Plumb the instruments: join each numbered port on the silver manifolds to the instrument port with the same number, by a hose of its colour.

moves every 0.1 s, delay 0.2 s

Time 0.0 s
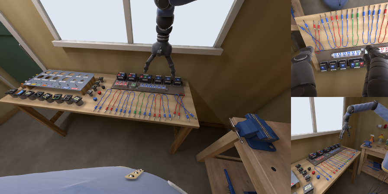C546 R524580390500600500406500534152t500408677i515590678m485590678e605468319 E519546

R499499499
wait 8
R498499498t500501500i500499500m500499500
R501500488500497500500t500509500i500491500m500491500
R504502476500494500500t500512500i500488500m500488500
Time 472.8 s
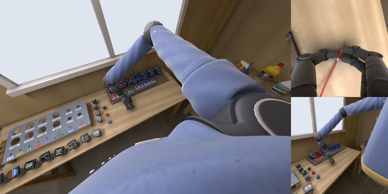C557 R468712368537593493513487402007t500485658i515514660m485514660e514561394 E476557

Ri500495500m500501500
Rt500503498i500499499m500498499
Rt500507497i500497498m500495498
Ri500498498
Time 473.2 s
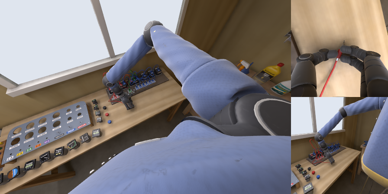C557 R468712368537593493513487402006t500483659i515510660m485513660e514560394 E476557

R499500498t500506497i500497498m500495498
Rt500506497m500494498
Rt500507496i500497498
Ri500496498m500493497
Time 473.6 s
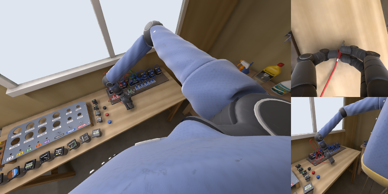C557 R468712368537593493513487402003t500485659i515509659m485513660e514560394 E476557

R500500499t500508495
hold
Rt500509495i500496498m500492497
hold
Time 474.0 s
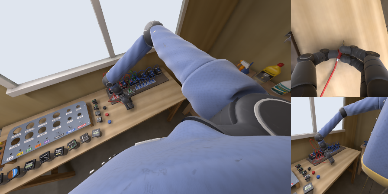C557 R468712368537593493513487402003t500485659i515509659m485513660e514561394 E476557

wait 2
R500487499
R499472498
R492455497501504503500t500508495i500497499
R484448496502510506500t500507495m500493496e520467507
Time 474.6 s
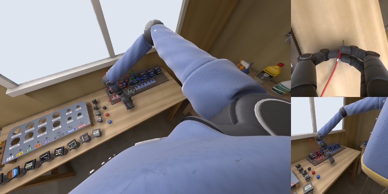C557 R468709368537593493513487402003t500486659i515509659m485513660e514559394 E476557

R473453494503517510500t500508495m500492496
R463465491505522513500t500509494i500496498m500491495
R459472491506525514500
R457472491508526513500
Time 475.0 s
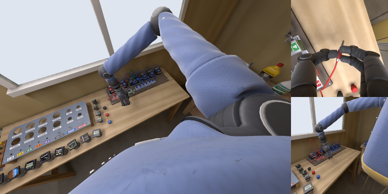C557 R459691366525596491497492400002t500486659i515509659m485513660e522548397 E476557

R457472490509526513500
R456473490511526512500
R457477495512526511500
R457481501513525510500e473492494
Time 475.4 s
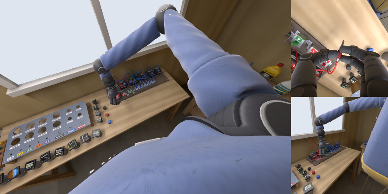C557 R441680363504600498461500408002t500486659i515509659m485513660e528546398 E476557

R457487510514526508500
R456490516515526506500
R456493519515526505500
R456494520516526504500
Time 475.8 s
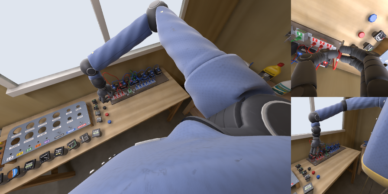C557 R422672366494598518429508430002t500486659i515509659m485513660e516542395 E476557

R456494520517526502500
R457494521517525500500i500497500e424498462
R464498529516524498500e428489458
R474503539515522497500e439495460
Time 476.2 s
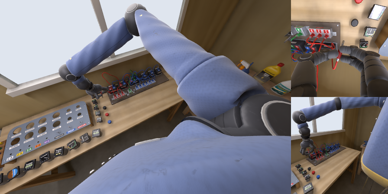C557 R407670374499593538410516459002t500486659i515509659m485513660e492543386 E476557

R491511548513517497500e457499469
R507517554510512497500e478506483
R522519554507508498500e498513499
R532521548504505499500e514518512
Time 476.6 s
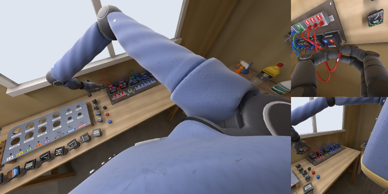C557 R397672394518582554403524495002t500486659i515508660m485513660e468540371 E476557

R532518535503502500500e518514515
R525512520501501500500e515509512
R514506507t500509495i500495497m500491496
R504500501t500507496i500496498m500493497
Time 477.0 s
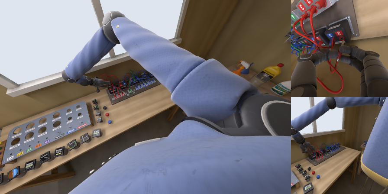C557 R408681411523579557403525503002t500486659i515508660m485513660e470545373 E476557

hold
hold
Rt500508496
hold
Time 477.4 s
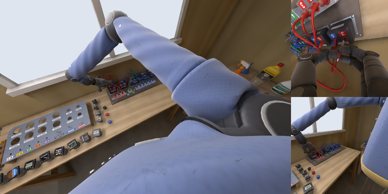C557 R410681412523579557403526503002t500486659i515508660m485513660e473545375 E476557

R501499499
R501499500
hold
hold
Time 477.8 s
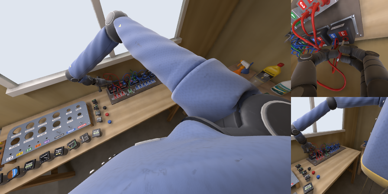C557 R410681412523579557403526503002t500486660i515508660m485513661e473545375 E476557

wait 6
R500498498
hold
hold
hold
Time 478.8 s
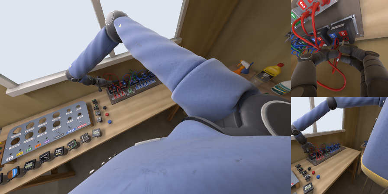C557 R410681412523579557403526503002t500486660i515508660m485513661e473545375 E476557

R499503500
R498507501
R498509502
R498509502
R499507503
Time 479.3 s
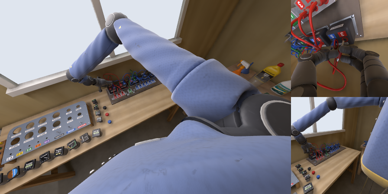C557 R410683413523579557403526503002t500486660i515508660m485513661e473547375 E476557

R500504503
R500502503
R501502503t500508495i500496498m500492497
Rt500509494i500495497m500491496
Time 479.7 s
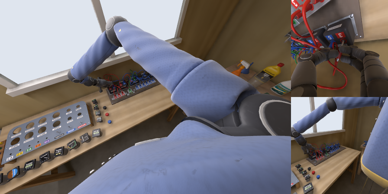C557 R409686415523579557403526503002t500486660i515508660m485513661e472550374 E476557

Rt500510494i500494497m500490496
R500501500m500490495
R500501499
R500499496t500511493
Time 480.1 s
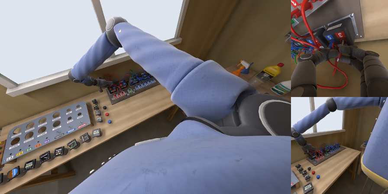C557 R409687416523579557404526504002t500486660i515508659m485513661e472550374 E476557

R500497493
R500497491
R500498490
R500499490t500509495
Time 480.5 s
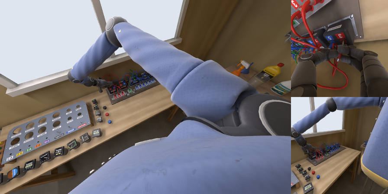C557 R409686414523579557403526504000t500487660i515503657m485513661e472550374 E476557

R500499491t500508495i500501500m500491496
R499500492
R499500494t500506496i500501501m500492497
R500500496i500501501
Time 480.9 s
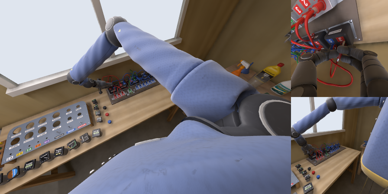C557 R410686411523579557403526503000t500487660i515503657m485513661e472550374 E476557

R500500498t500507496m500491496
Rt500508495i500500501m500490496
Ri500499500
Rt500509494i500498499m500489495
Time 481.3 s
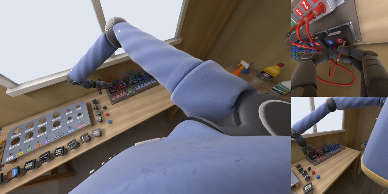C557 R409687410523579557403526503000t500487660i515504657m485513661e471550374 E476557

Rt500510493m500488494
Rt500508495i500499500m500490495
Ri500500501
hold
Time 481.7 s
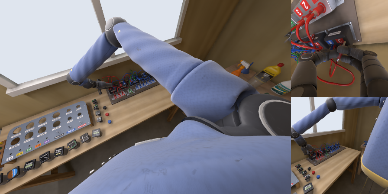C557 R409687410523579557403526503000t500488659i515503657m485513662e471550374 E476557

hold
hold
hold
hold
hold
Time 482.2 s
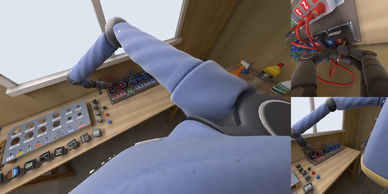C557 R409687410523579557403526503000t500488660i515503658m485513662e471550374 E476557

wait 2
R500496499e497497498
R501492499e500494500
R502487502
R504486505
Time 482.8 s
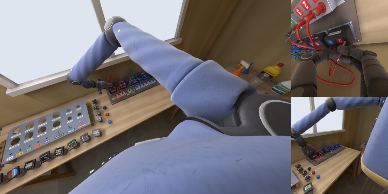C557 R409686410523579557403526503000t500488660i515503658m485513662e471550373 E476557

R503489506
R502492504
R501496502
hold
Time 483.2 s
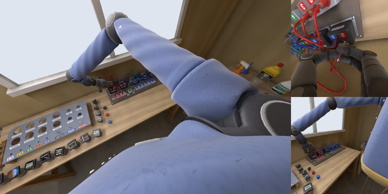C557 R410682412523579557403526503000t500488660i515503658m485513662e473546375 E476557

hold
hold
R500498499
hold
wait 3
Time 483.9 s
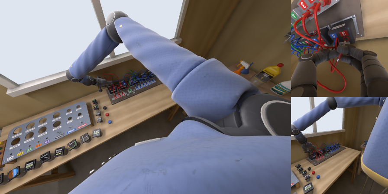C557 R411682412523579557403526503000t500488660i515503658m485513662e474546375 E476557

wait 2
R500503501
R500508503
R500511503
R499510503
R500507504
R500504504
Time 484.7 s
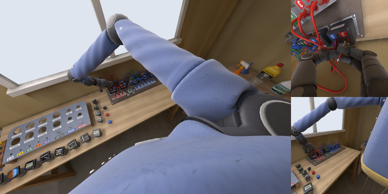C557 R411685414523579557403526503000t500488660i515503658m485513662e473549375 E476557

R501503503i500500499
R501503503t500509494i500499499m500489495
Rt500510494i500498499m500488495
R500502501i500498499
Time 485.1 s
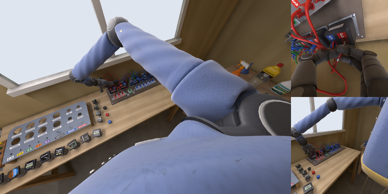C557 R411687415523579557403526504000t500488660i515503658m485513662e473551375 E476557

Rm500488494
R501501499
R500499496
R500498493
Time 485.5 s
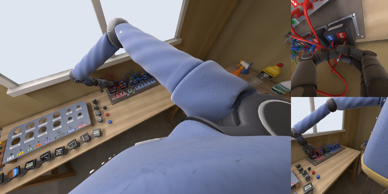C557 R410688416523579557404526504000t500488659i515502657m485513662e473551375 E476557

R499497491
R499497490
R498498490
R498499490t500508495i500501500m500490495
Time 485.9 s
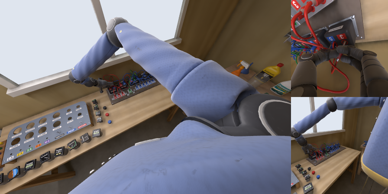C557 R410687414523579557403526504000t500488660i515502657m485513662e473551374 E476557

R498500491e496501497
R499500493
hold
R500499497
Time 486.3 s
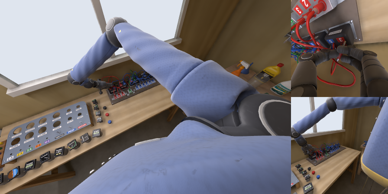C557 R410687410523579557403526503000t500488660i515502657m485513662e472550374 E476557

hold
hold
R500496499
R500492500
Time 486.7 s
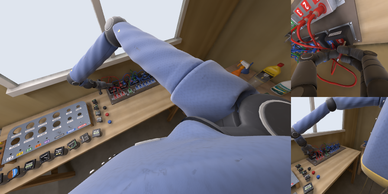C557 R410687409523579557403526503000t500488660i515503657m485513662e471550373 E476557

R502487503
R503486506501500500500
R503488506
R502492504
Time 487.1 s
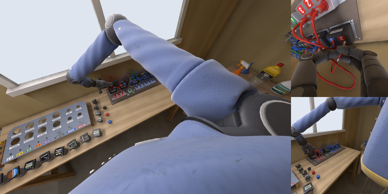C557 R410684410523579557403526503000t500488660i515503657m485513662e472548374 E476557

hold
hold
hold
R500498499
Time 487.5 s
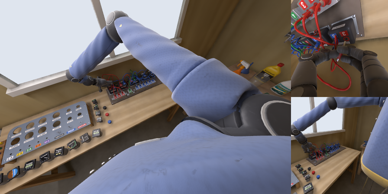C557 R411681412523579558403526503000t500488660i515503657m485513662e473546375 E476557

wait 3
R500503501
R500508503
R500510503
R500510503
R500508503
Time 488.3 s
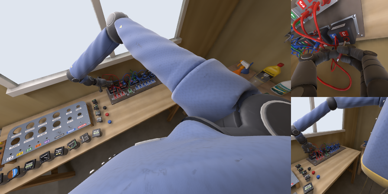C557 R411683413523578558403526504000t500488660i515503657m485513662e473547375 E476557

R500505504
R500502504
R501502503500499501500t500509494i500499500m500489495
R501502502t500510494m500488495
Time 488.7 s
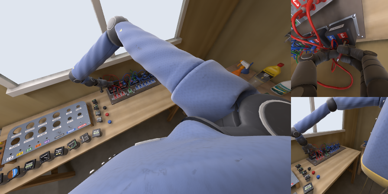C557 R411686415523578558403526504000t500488660i515503657m485513662e473550375 E476557

R501502501i500498499m500488494
R500502500
hold
R500500497e497499498
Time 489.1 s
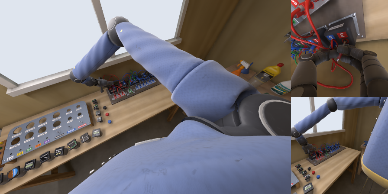C557 R411687416523579558403525503000t500488660i515502657m485513662e473551376 E476557

R500499493e497499498
R499498491
R499498491
R499497491500500500500
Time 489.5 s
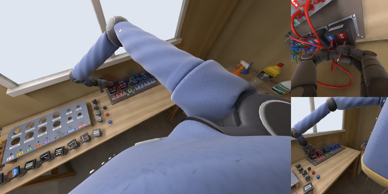C557 R411687415523578558403525503000t500488660i515502657m485513662e473550375 E476557

R499498491t500509494i500499500m500489495
R499500492t500508495i500501500m500490495
R499501493
R499500495
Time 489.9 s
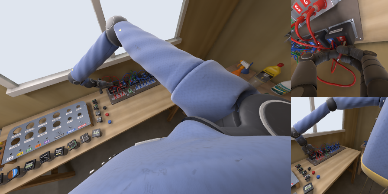C557 R410687411522579558403525503000t500488660i515502657m485513662e472549374 E476557

hold
hold
R500496499
R500492499
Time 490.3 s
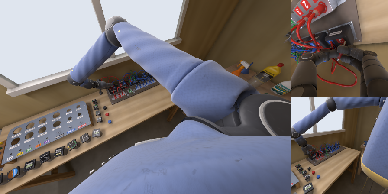C557 R410687410522579558403525503000t500488660i515503657m485513662e472550374 E476557

R501488502
R502486505
R503488505
R502492504
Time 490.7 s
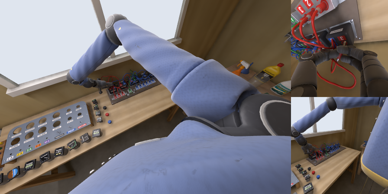C557 R410684411522579558403525503000t500488660i515503657m485513662e472548374 E476557

R501495502
hold
hold
hold
